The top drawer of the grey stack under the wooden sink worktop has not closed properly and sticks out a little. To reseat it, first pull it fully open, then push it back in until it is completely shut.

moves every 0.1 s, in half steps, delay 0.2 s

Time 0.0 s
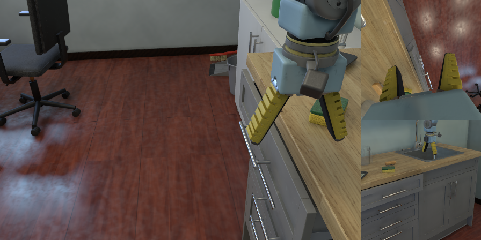C532 R539578356500600500400500496092e494480344

hold
B504500500
B515500500
B529500500
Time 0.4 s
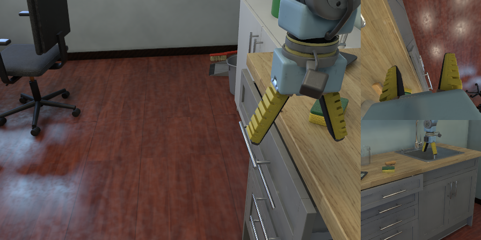C532 R539578356500600500400500496092e494480344

B542501500
B552501500
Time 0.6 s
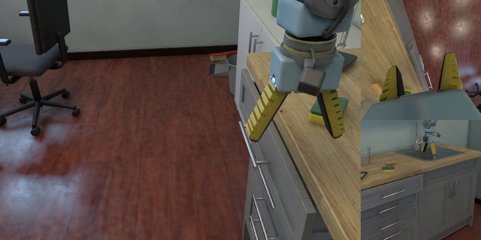C532 R539578362500600500400500496092e494480350

B558500499
B559500499
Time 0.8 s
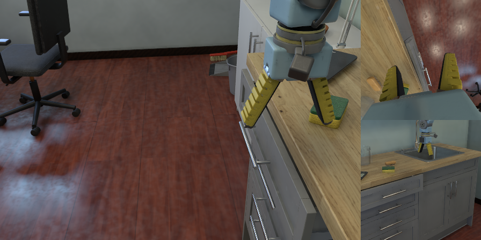C532 R538578370500600500400500496092e494480355

B557501500
B551501500
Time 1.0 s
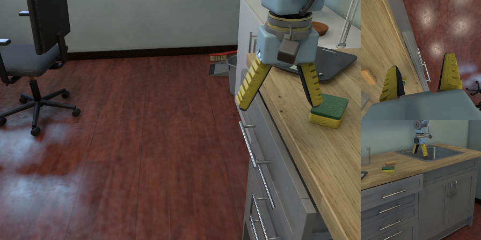C532 R538578383500600500400500497092e493480368

B542501500
B530501500
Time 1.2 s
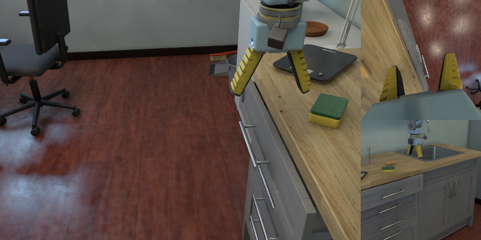C532 R537578396500600500400500497092e493480381

B516500500
hold
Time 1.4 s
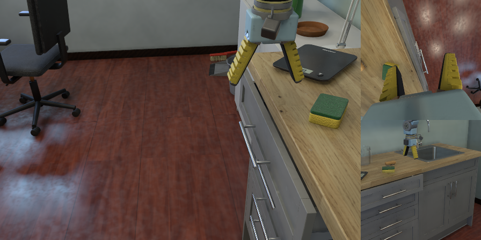C532 R537578405500600500400500497092e492480391

hold
hold
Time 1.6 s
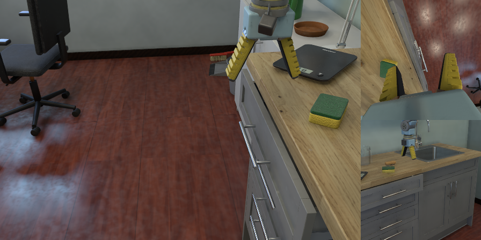C532 R537578407500600500400500497092e492480395

hold
hold
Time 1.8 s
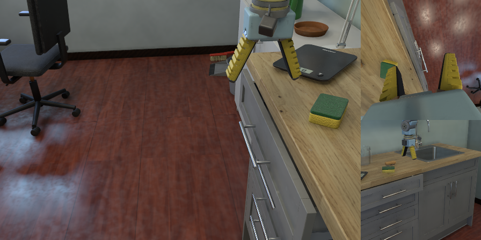C532 R537578407500600500400500497092e492480395

R506506508497502497495
R512514518492504494490
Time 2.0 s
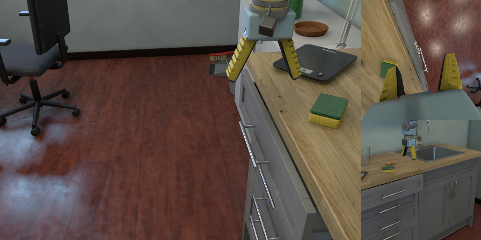C532 R537578407500600500400500497092e492480395

R517526533486504489500e492530553
R520538546483506483500e482550569
